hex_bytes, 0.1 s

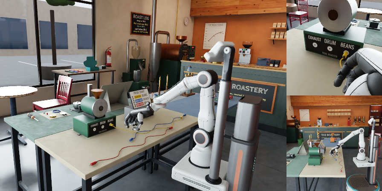R -68 627 1529, -35 85 -39, -79 -5 61, 15, tips 24 41 155, 25 93 157, 9 61 105, -14 57 94, -30 55 84. Base. Camera 691, 1 24 97, 100 -4 0

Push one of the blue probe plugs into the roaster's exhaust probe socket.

7E77A681E8B6808764E34800800800800800800800800800800800800800800800800800800
